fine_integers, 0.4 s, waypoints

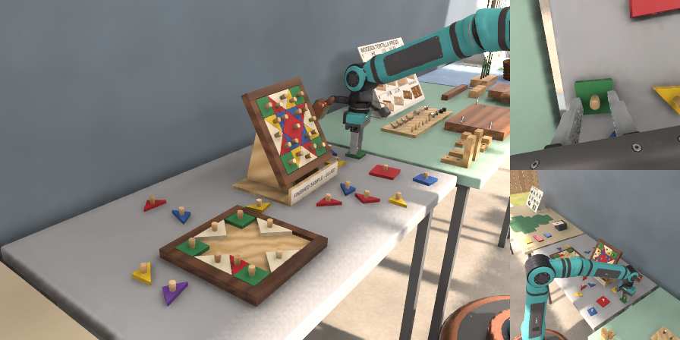R 645 -247 25, -1 0 -100, 0 100 0, 34. Base. Camera 268 1105 526, 44 -81 -39, -88 -48 1
64453,-24741,2478,-39,-31365,-78,3444,0,0,0

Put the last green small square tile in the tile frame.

64411,-24701,2421,-38,-31367,-78,202,-7,-16,-1
